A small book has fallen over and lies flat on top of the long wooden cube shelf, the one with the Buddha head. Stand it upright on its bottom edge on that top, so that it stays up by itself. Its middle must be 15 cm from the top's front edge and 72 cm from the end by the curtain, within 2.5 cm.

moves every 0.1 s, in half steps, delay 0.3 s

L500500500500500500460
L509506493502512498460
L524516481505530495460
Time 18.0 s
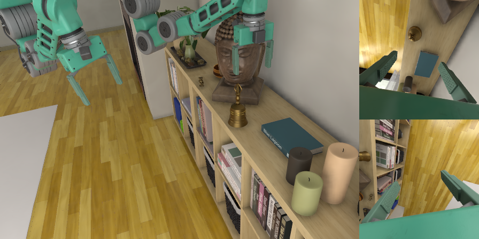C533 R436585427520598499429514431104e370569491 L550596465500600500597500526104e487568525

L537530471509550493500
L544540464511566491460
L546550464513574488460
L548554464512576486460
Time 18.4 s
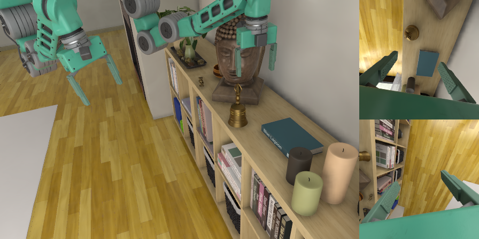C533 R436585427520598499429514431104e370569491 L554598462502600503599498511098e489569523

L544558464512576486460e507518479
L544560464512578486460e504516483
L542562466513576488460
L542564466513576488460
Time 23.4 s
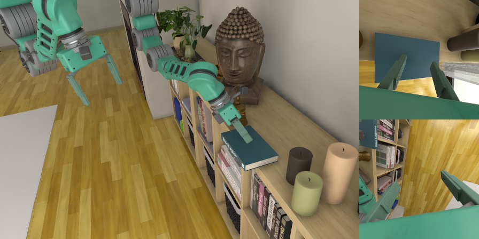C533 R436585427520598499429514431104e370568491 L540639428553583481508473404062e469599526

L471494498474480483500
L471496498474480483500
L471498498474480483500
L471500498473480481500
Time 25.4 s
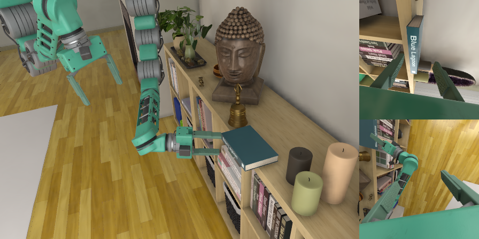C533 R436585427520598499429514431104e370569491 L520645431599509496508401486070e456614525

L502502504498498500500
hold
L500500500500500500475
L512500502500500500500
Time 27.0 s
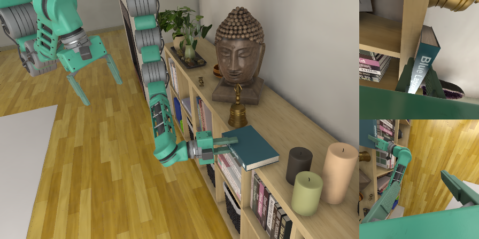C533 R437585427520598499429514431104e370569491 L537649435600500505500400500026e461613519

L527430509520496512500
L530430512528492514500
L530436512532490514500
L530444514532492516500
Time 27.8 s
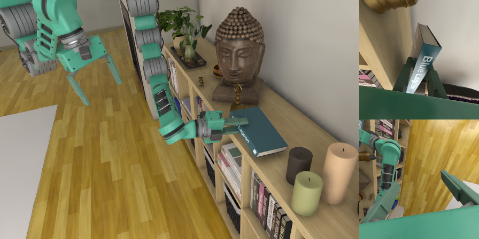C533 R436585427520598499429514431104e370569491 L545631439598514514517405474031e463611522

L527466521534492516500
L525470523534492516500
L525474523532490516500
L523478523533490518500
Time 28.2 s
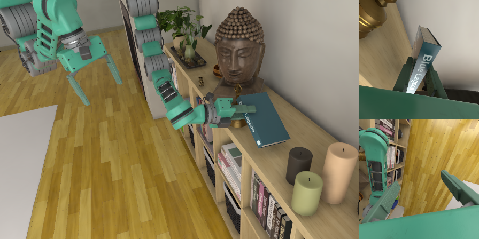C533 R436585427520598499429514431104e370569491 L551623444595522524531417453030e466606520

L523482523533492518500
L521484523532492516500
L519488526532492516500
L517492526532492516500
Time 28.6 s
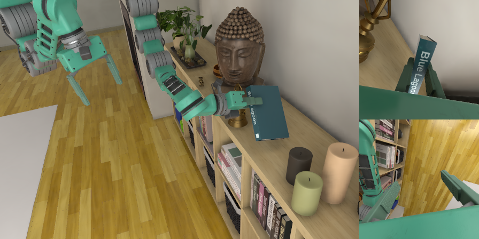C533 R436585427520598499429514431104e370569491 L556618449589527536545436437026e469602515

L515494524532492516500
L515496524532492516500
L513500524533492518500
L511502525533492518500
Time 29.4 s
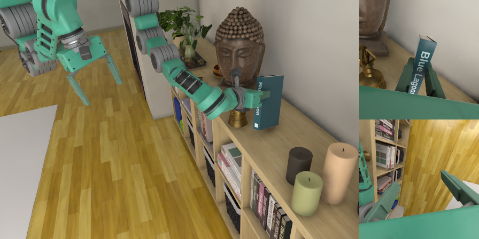C533 R436585427520598499429514431104e370569491 L563615460576526560564487424025e476593508

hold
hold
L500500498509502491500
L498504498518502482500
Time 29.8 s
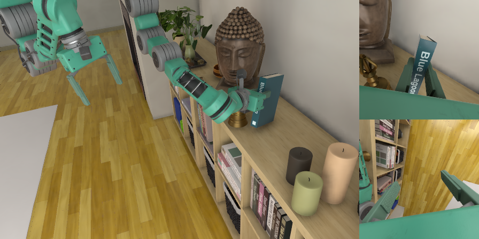C533 R436585427520598499429514431104e370569491 L564617463572523565567500426025e478592507

L496508499521502477500
L498506496519502477500
L499510496514502484500
L500512498509502489500
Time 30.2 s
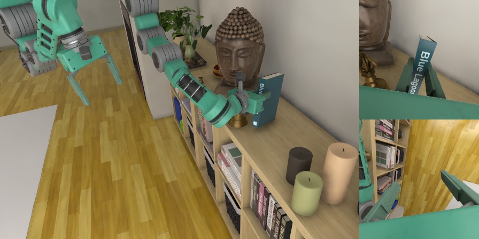C533 R436585427520598499429514431104e370569491 L564617463574515566566500425025e478592506

L500512500e501512496
L500512500502500498500e502514498
Le502508498
hold
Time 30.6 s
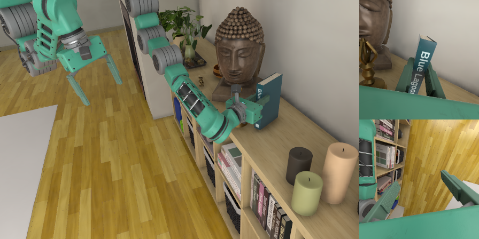C533 R436585427520598499429514431104e370569491 L563620463576499565565500424025e478594504

hold
hold
L500502502500500500518
L500500502
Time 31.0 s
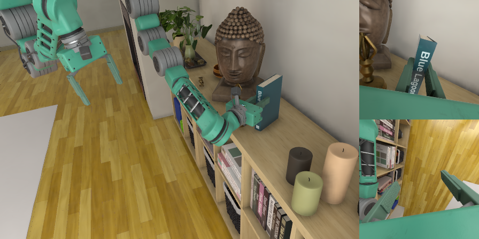C533 R437585427520598499429514431104e370569491 L563621463576498565565500424025e478595504

hold
hold
hold
hold
hold
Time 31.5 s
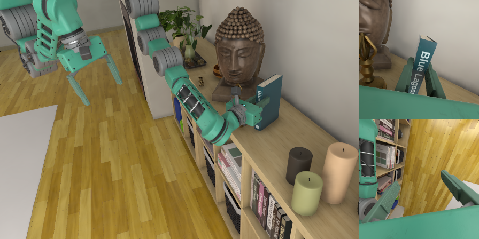C533 R436585427520598499429514431104e370569491 L563621463576498565565500424029e478595504

hold
L477498481500500500526
L455494462498500502500
L436484444493500509500
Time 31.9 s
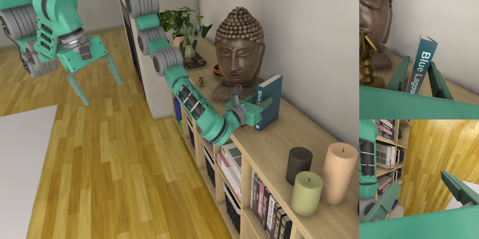C533 R436585427520598499429514431104e370569491 L563621463576498565565500424044e478595504

L431476438490500513500
L436468444488500514500
L450470456489498511500
L471480476
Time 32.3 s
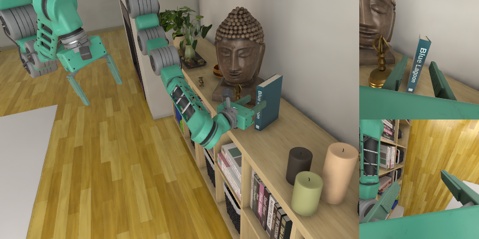C533 R436585427520598499429514431104e370569491 L553619454576503565565500424055e476592500

hold
Le497518506
L500500502
hold
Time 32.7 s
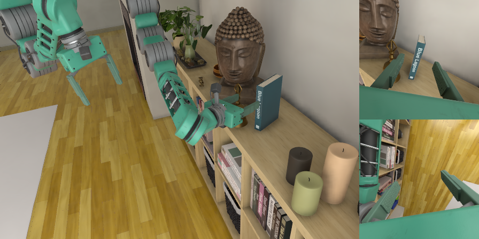C533 R436585427520598499429514431104e370569491 L544613446575511565566500425070e472586494

hold
hold
hold
hold
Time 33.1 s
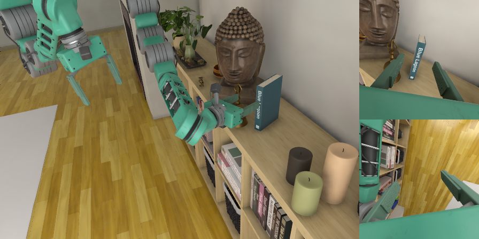C533 R436585427520598499429514431104e370569491 L544613446575511565566500425070e472587494

hold
hold
hold
hold
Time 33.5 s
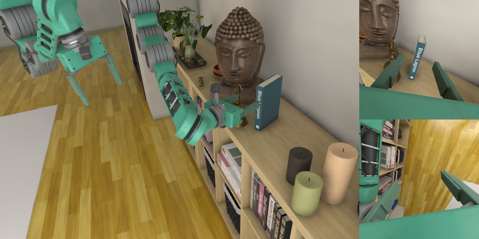C533 R436585427520598499429514431104e370569491 L544613446575511565566500425070e472587494

hold
hold
hold
hold
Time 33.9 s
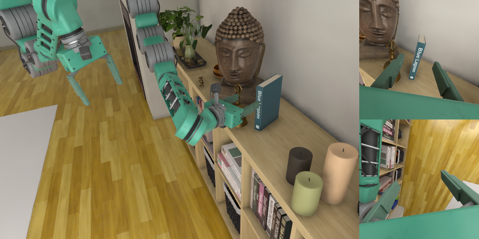C533 R436585427520598499429514431104e370569491 L544613446575511565566500425070e472587494

done
